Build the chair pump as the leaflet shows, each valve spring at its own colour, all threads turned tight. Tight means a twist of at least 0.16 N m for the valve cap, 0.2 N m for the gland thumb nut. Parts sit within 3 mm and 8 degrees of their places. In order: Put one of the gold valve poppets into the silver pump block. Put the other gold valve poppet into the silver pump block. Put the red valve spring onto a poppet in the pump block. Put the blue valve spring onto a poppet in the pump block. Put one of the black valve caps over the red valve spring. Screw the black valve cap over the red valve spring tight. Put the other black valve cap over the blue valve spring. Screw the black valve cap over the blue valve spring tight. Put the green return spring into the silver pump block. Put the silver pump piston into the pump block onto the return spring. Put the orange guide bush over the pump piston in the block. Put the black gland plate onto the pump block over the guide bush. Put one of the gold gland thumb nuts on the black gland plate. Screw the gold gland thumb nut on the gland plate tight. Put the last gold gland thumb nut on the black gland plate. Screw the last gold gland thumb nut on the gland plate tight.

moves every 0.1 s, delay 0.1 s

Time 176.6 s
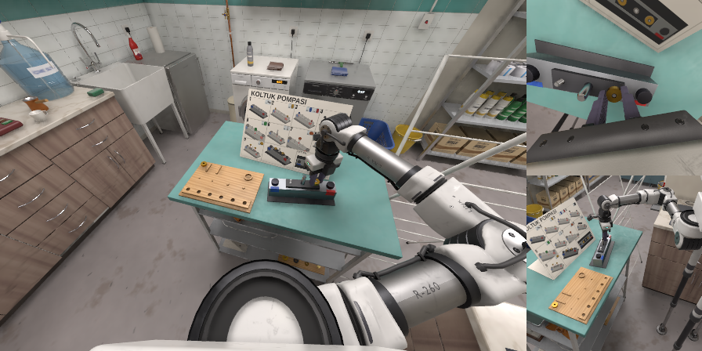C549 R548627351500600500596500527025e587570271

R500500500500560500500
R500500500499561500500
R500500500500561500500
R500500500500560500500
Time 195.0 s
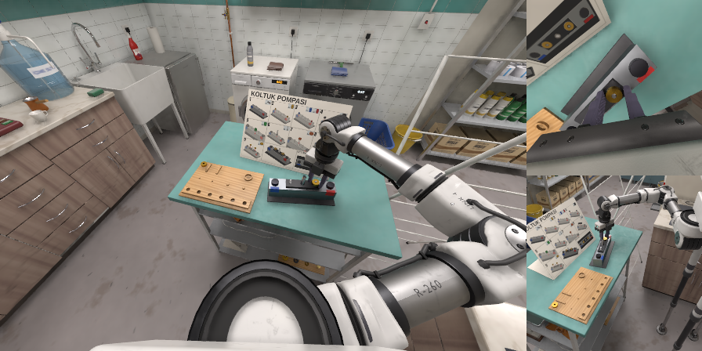C549 R548628351500600499584500446033e587568271

R500500500500439500500
R500500500500439500500
R500500500500439500500
R500500500500439500500e501509500
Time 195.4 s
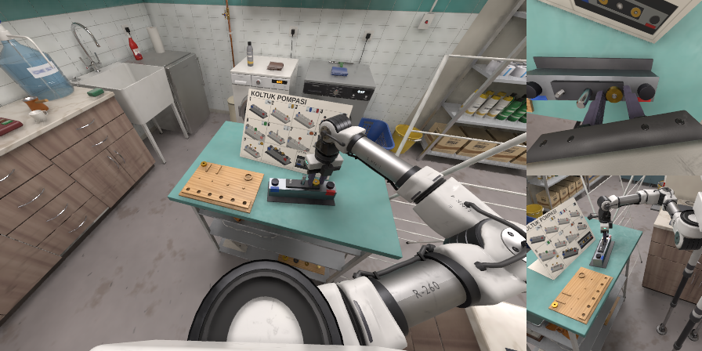C549 R548628351500600500596500528033e587570271

R500500500500439500500
R500500500500439500500
R500500500500439500500
R499500500500439500500
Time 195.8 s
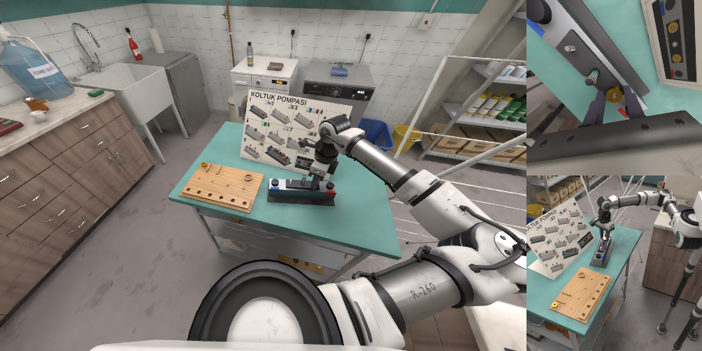C549 R548629351500600500542500591033e587573271

R500500500500439501500
R500500500500439501500
R500500500500439500500e500508501
R500500500501451500500
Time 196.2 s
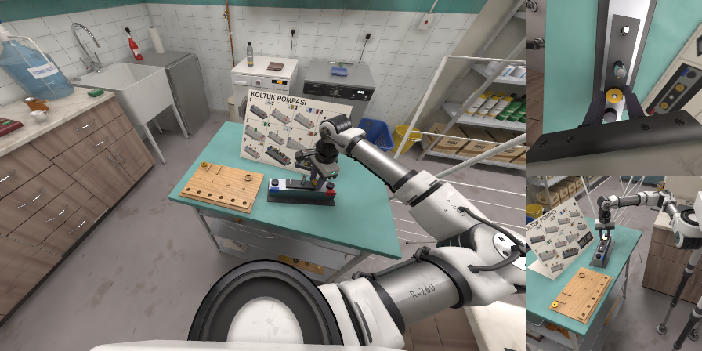C549 R548628351500600499459500591033e587574271

R500500500500474500500
hold
hold
R500501500500500500467
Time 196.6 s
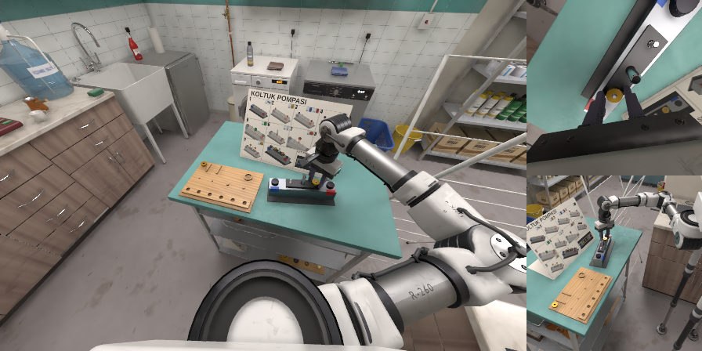C549 R548628351500600500431500572033e587576271

hold
R500500500
hold
R500499500500504500500
